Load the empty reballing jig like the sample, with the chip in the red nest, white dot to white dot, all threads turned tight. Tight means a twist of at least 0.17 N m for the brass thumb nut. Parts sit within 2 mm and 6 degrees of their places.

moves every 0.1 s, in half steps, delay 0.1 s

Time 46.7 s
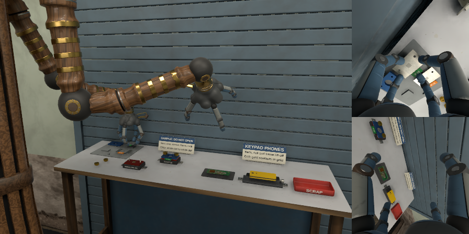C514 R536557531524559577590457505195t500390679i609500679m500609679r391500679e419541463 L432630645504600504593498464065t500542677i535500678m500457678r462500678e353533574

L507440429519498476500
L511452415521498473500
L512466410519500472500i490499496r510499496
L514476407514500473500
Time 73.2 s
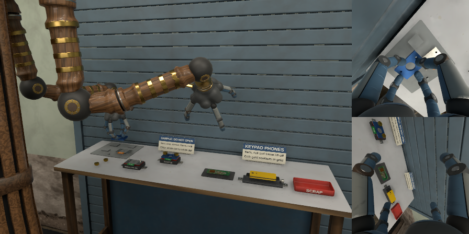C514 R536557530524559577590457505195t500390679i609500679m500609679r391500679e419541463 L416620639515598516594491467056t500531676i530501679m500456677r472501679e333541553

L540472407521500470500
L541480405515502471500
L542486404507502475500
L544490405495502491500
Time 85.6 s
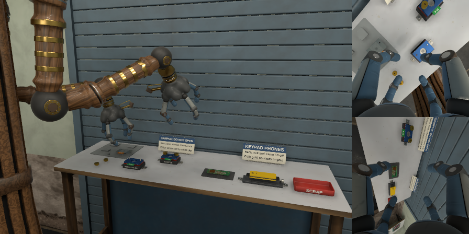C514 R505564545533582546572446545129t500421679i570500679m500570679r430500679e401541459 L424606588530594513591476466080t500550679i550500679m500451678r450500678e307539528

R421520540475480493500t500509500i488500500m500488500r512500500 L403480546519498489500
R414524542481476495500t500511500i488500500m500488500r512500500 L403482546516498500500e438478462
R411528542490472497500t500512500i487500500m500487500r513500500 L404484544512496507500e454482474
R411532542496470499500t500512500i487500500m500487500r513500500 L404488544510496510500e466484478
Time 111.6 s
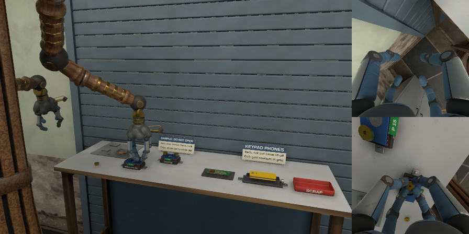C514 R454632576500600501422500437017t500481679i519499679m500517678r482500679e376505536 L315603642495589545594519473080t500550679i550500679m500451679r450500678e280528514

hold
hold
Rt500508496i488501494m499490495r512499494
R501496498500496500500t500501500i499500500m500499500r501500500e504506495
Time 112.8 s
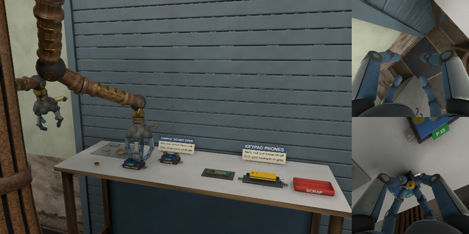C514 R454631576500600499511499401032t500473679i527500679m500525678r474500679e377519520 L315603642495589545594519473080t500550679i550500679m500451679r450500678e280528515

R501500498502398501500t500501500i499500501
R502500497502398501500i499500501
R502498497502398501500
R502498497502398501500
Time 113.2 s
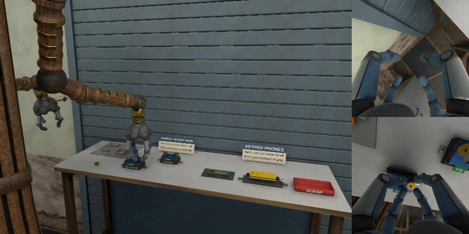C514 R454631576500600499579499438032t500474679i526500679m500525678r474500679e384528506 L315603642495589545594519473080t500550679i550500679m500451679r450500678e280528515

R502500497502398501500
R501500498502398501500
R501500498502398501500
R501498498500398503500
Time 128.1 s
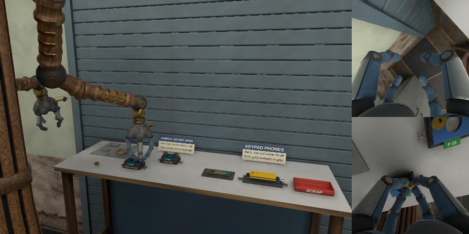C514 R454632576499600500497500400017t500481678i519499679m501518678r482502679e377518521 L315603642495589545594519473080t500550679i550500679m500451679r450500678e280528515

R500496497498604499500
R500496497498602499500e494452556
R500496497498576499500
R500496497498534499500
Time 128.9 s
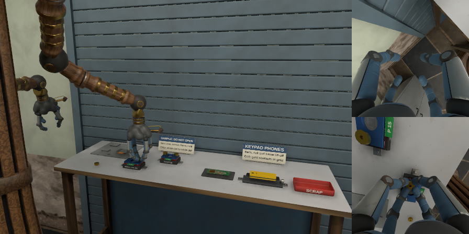C514 R454632576500600500423500437017t500481678i519500679m501518678r482501679e376508533 L315603642495589545594519473080t500550679i550500679m500451679r450500678e280528514

R500496497500490500500t500499500i501500500m500501500r499500500
R500496497500478500500t500499500i501500500m500501500r499500500
R501498498502446501500t500499499i502500499m500502499r499501499
R501498498502416501500t500499499i502500499m500503500r498501499
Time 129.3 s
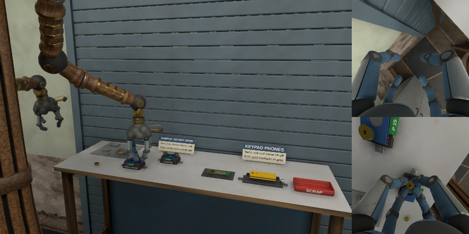C514 R454632576500600500438500422022t500478679i522500679m501520678r480501680e376511530 L315603642495589545594519473080t500550679i550500679m500451679r450500678e280528515

R502498497500402500500t500496499i504500499m500506500r493500499
R502498497500400500500t500495500i504500500m500506501e515550438
R500500497502400501500t500497500m500504500r496499500
R501500498502400501500
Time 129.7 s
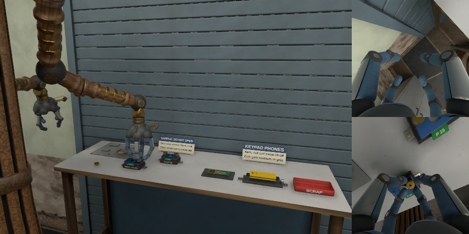C514 R454632576500600499510499400032t500474679i526500679m501526679r474501678e379521517 L315603642495589545594519473080t500550679i550500679m500451679r450500678e280528515

R501498498502400501500
R502498497502400501500
R502500497502400501500
R501500498502402501500m499500501
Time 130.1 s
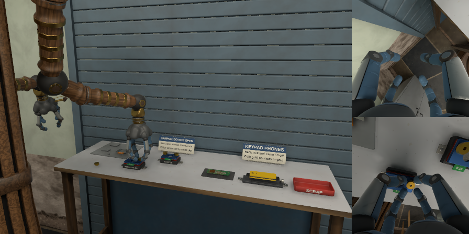C514 R454631576501600499577499436033t500474679i526500679m501526678r474501679e386530504 L315603642495589545594519473080t500550679i550500679m500451679r450500678e280528515

R500500497502402501500
R501498496500400503500
R502498497500400503500
R501500498502400501500
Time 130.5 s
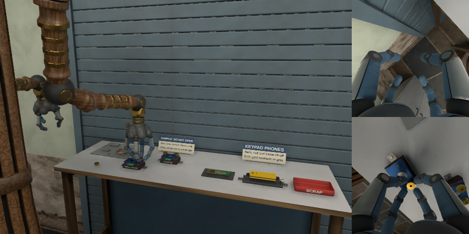C514 R454631576501600499600500508033t500474679i526500679m500526679r474501679e397536493 L315603642495589545594519473080t500550679i550500679m500451679r450500678e280528515

R501500498502402501500
R501498498502402501500e534508479
R501498498502400501500
R500498497502400501500
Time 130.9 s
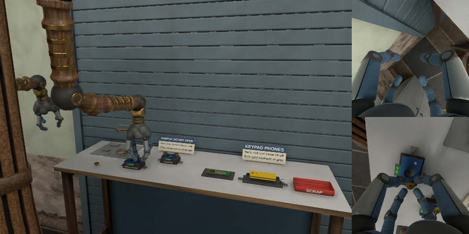C514 R454631576501600500566500575033t500474679i526500679m500526679r474501679e405538487 L315603642495589545594519473080t500550679i550500679m500451679r450500678e280528515

R501500496500402500500
R501500498500404500500
R500498497500406503500e506500499
R500498497500406503500
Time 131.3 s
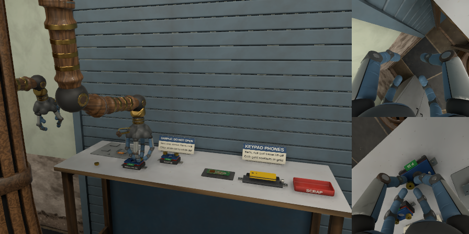C514 R454632576500600500497500600033t500474679i526500679m500526679r474501679e409539485 L315603642495589545594519473080t500550679i550500679m500451679r450500678e280528515

R498498499500406500500
R501500498501406498500
R501498498500404500500
R501498496500404500500
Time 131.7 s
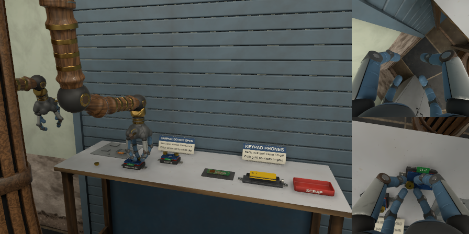C514 R454632576500600500438500578033t500474679i526500679m500526679r474501679e411539484 L315603642495589545594519473080t500550679i550500679m500451679r450500678e280528515

R501498496500432500500
R501500496500472500500
R498500499502494501500
hold
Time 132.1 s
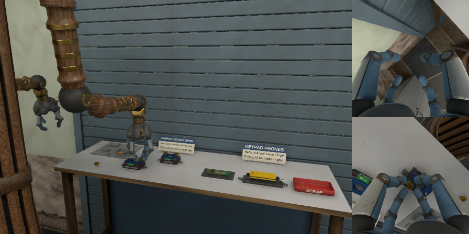C514 R454632576500600500412500547033t500474679i526500679m500526679r474501679e412540483 L315603642495589545594519473080t500550679i550500679m500451679r450500678e280528515

Rm500499500
Rt500504500i495500500m500494500r505499500
R500500497500502500500
R500500497500506500500t500504500i495500500m500494499r505500500
R501498498500510500500t500504500i495500500m500494499r505500500
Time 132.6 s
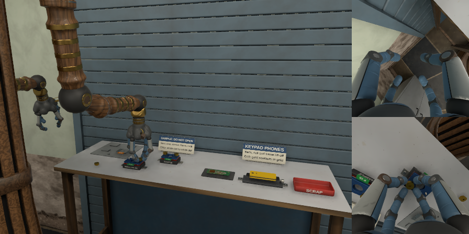C514 R454632576500600500412500548025t500477679i523500679m500521679r478500679e412540483 L315603642495589545594519473080t500550679i550500679m500451679r450500678e280528515

R500498497500534500500t500504500i495500500m500494500r500500499e491500505
R500500497500568500500t500499500i494500500m500499500r499500500
R500500497500586500500t500504498i493500496m500492496r509500496
R501498496500592500500t500512493i483501489m499483489r520500490
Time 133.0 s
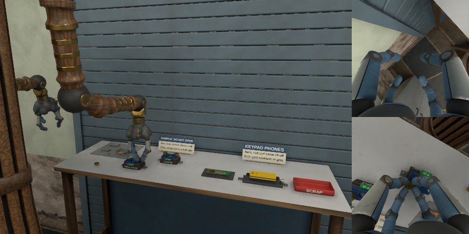C514 R454632576500600500429500571021t500478679i519500680m500519680r478500679e411540484 L315603642495589545594519473080t500550679i550500679m500451679r450500678e280528515

R502498497500592500500t500519489i475501483m499473482r529499483e488498509
R501498498500592500500t500519489i474501483m499471481r529499482
R500498497498594499500m498472481
R500496497500594500500t500517490i474502483
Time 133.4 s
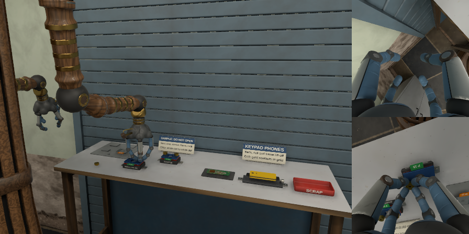C514 R454632576500600500501500600017t500481678i517499678m501518678r481501678e409539485 L315603642495589545594519473080t500550679i550500679m500451679r450500678e280528515

R501496496500592500500e481496511
R501496496500592500500
R500496497500594500500
R498496496500594500500e472492519
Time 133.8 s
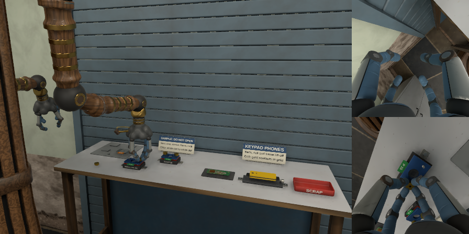C514 R454632577500600500567500574017t500481678i518499678m502518678r481501678e405538488 L315603642495589545594519473080t500550679i550500679m500451679r450500678e280528515

R498496496500582500500i474503483m496472482r527497483
R498496496500564500500
R498496496500552500500
R498496496500550500500
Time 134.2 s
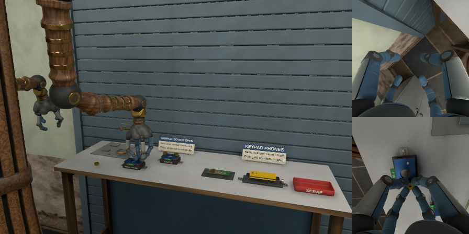C514 R454632576500600500595500531017t500481678i518499678m502518679r481502678e401537490 L315603642495589545594519473080t500550679i550500679m500451679r450500678e280528515

R498496496500552500500i474504483m494472481r527495483e471490523
R498496496500552500500
R498496496500550500500i473506482m492472481
R498496496498550499500
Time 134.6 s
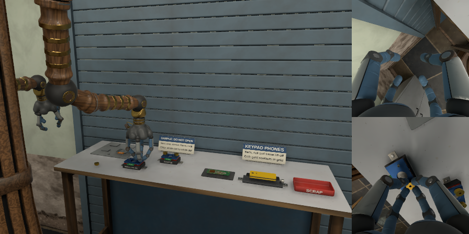C514 R454632576500600500599500487017t500481678i518498678m503518678r482502678e394535495 L315603642495589545594519473080t500550679i550500679m500451679r450500678e280528515

R498496496498552499500r526493483
R498496496500552500500
R498496496500552500500t501517490i473508482m490472481r526492483
R498496496500552500500
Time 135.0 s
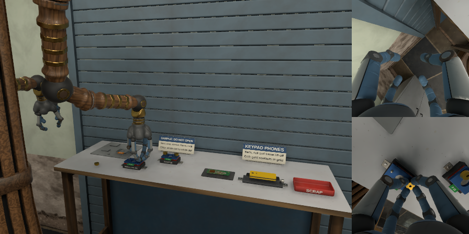C514 R454632576500600500587500451017t500481678i518496678m505518678r482504678e389532500 L315603642495589545594519473080t500550679i550500679m500451679r450500678e280528515

R498496496500552500500t501517490i473511482m487472481r526488483
R498496496500552500500t501517490i474514482m485473481r527486482
R497496495500552500500t501517490i474516483m484473482r527483482
R495496496499554502500t501517490i475517483m483474482r528482482
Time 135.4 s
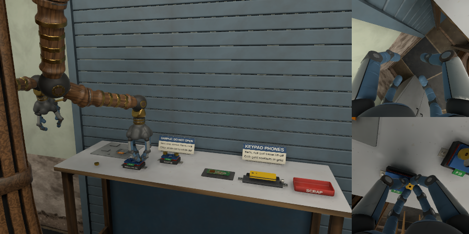C514 R455632576500600500562500422015t500481678i517494677m507516677r482507678e384528506 L315603642495589545594519473080t500550679i550500679m500451679r450500678e280528514

R495496496499540502500t501517490m482474483r528481482
Rt502518489i476506484m481476483r527481481
Rt502518489i477506485r528480481
R494496498500502500500t502518489m480476483r528480481
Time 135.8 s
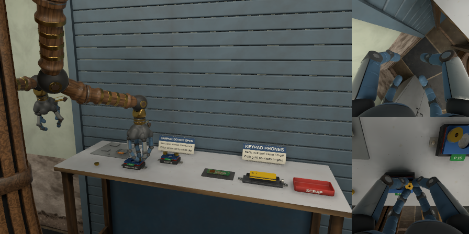C514 R455632576499600500544500410016t500480678i517502677m506515677r482506678e383526510 L315603642495589545594519473080t500550679i550500679m500451679r450500678e280528515

Rt502519489r528480481
R496496502500502500500t502520489i475506484m495477485r527481482e502504497
Rt502520489m496478486e514514483
Rt502520488e522520469
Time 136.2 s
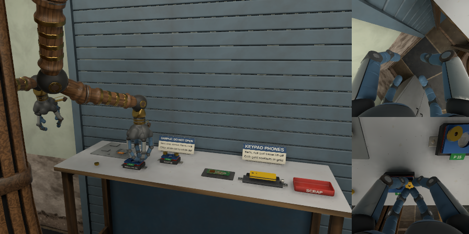C514 R455632576500600500543500410017t500479679i518502678m495515677r482504678e384528507 L315603642495589545594519473080t500550679i550500679m500451679r450500678e280528515

Rt502520488m497478486e526520467
Rt501520488r527482481e527518468
Rt501519488i474504483m497476484r526493482e529518469
Rt501519488m498476484r526496482e529518469
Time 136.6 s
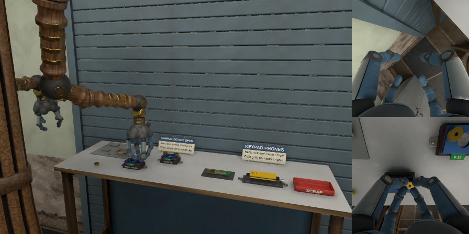C514 R455632576500600499543499410017t500480678i518502678m496516678r482493678e390533500 L315603642495589545594519473080t500550679i550500679m500451679r450500678e280528515

Rt501519488i474503483r526497483e531516471
Rt501519489i474502483m499476484r526498483e532514472
Re531514473
Re530512475
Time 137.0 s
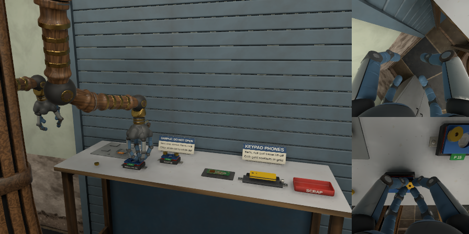C514 R454632576500600499543499410017t500480678i518502678m496517678r482494678e397536493 L315603642495589545594519473080t500550679i550500679m500451679r450500678e280528515

Rt501519489i474500483m500475484r527499483e530510478
Re529508479
Rt501519489i474499483m501475484r527500483e526506483
Re525506484
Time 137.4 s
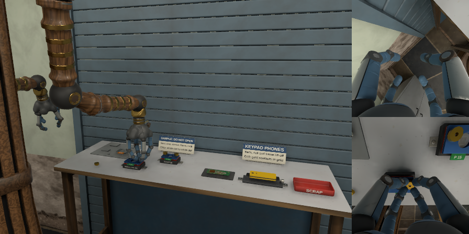C514 R454632576500600499543499410017t500480678i518502678m497517678r482495678e404538488 L315603642495589545594519473080t500550679i550500679m500451679r450500678e280528515

Rt501519489i473499483r526501483e524506486
Re521504489
Rt501519488i473498483m502475484r526502483e519502489
hold
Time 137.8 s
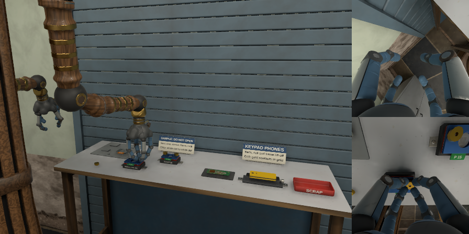C514 R454632576500600499543499410017t500480678i518502678m497517678r482496678e409539486 L315603642495589545594519473080t500550679i550500679m500451679r450500678e280528515

Re516502492
Rt501519488i473497482m502475484r526503483
Rt501518489e515502494
hold
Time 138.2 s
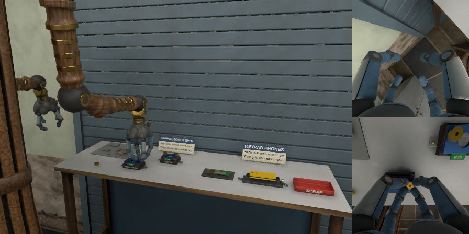C514 R454632576500600499543499410017t500481678i518501678m498517678r482497678e412540484 L315603642495589545594519473080t500550679i550500679m500451679r450500678e280528515

Rt501518489i473496482m503474484r526504483e512502494
hold
Re511500496
hold
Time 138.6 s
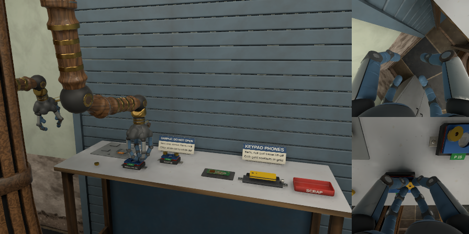C514 R454632576500600499543499410017t500481678i518501678m498517678r482497678e414540483 L315603642495589545594519473080t500550679i550500679m500451679r450500678e280528515

Rt501518489i473495482m504474484r526505483
Re511500496
hold
R498498499t501518489i473494482m505474484r526506483
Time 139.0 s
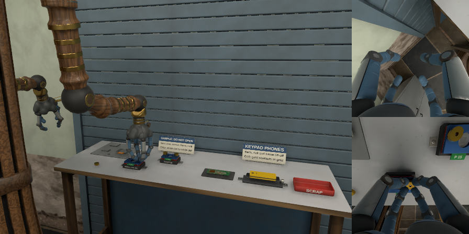C514 R454632576500600499543499409017t500481678i518501678m498517678r482497678e416540482 L315603642495589545594519473080t500550679i550500679m500451679r450500678e280528515

Re508500496
hold
Rt501514492i479496487m504480488r520504488
Rt500505498i492498497m501493497r507502497
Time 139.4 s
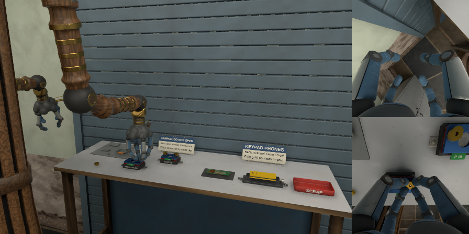C514 R454632576500600499542500409017t500481678i519501678m499517678r482498678e417540482 L315603642495589545594519473080t500550679i550500679m500451679r450500678e280528515

R498496499t500499500i501500500m500501500r499500500
Rt500499500i501500500m500501500r499500500
R500496497t500498499i501499499m500501499r498500499
R501482498t500498499i501499499m500501499r498500499
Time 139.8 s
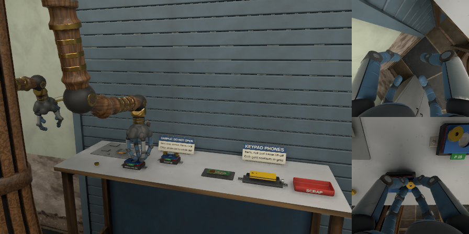C514 R454631576500600500543500409021t500479678i522502679m499520679r481498678e417540482 L315603642495589545594519473080t500550679i550500679m500451679r450500678e280528515

R498466496503498500500t500494500i506499499m500506499r494500500
R485450493507492498500t500493501i508500500m501510500r491501501
R467440490514484495500t500494501r492502501
R447446484521480493500i504499501m501505501
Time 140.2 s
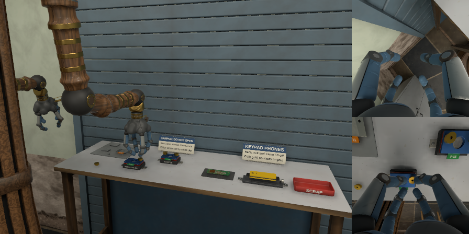C514 R450621576502600506548504413036t500472678i528501678m499528678r473499678e417541473 L315603643495589545594519473080t500550679i550500679m500451679r450500678e280528515

R429460480523480493500
R422474480527480495500t500499500e504500404
R419484480528480499500 L501498498
R416490480529480502500
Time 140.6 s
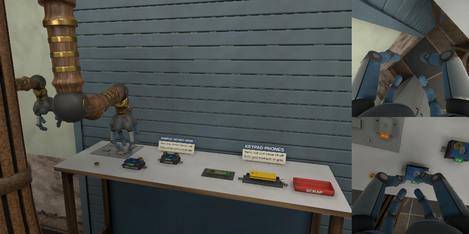C514 R434614573504597525561518423040t500471678i530500679m500530679r471500678e418541452 L315603642495589545594519473080t500550679i550500679m500451679r450500678e280528515

R414494481528478504500
R412498479526478503500
R408502478523476503500
R409506480514478501500e517490462
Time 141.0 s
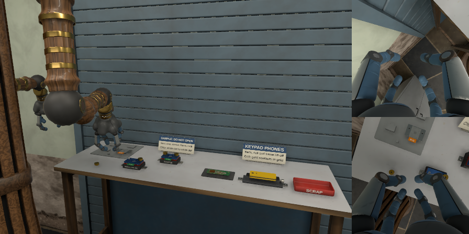C514 R414613570496590543573532439040t500470678i530500679m500530679r471500678e421538436 L315603642495589545594519473080t500550679i550500679m500451679r450500678e280528515

R420506483507482498500e514494483
R436508488504486495500e507498495
R453506491502488497500
R477502494
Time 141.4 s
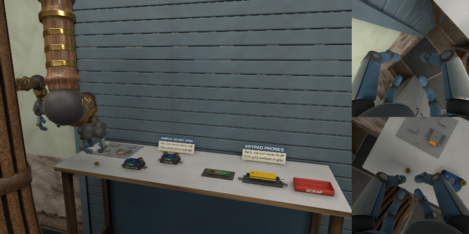C514 R399615567494589546580531449040t500470678i530500679m500530679r471500678e423538434 L315603642495589545594519473080t500550679i550500679m500451679r450500678e280528515

R492500497
hold
hold
R500506510496500499500
R497516523488500499500
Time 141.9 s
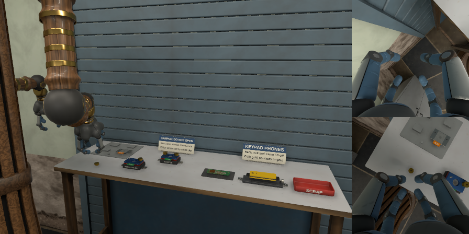C514 R398615567493589546580532450040t500470678i530500679m500530679r471500678e423538434 L315603642495589545594519473080t500550679i550500679m500451679r450500678e280528515

R497524533481500498500
R496528538477500497500
R496532538472500496500
R496534535469500494500
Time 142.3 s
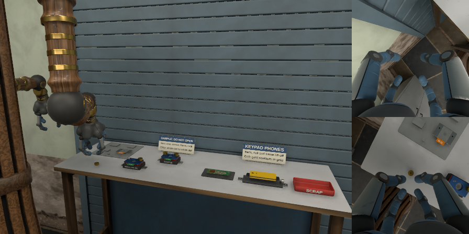C514 R397621575495595531581522446040t500470678i530500679m500530679r471500678e417541454 L315603642495589545594519473080t500550679i550500679m500451679r450500678e280528515

R497534530471500495500
R497536523472500496500
R499538514475500496500
R500538510480500497500
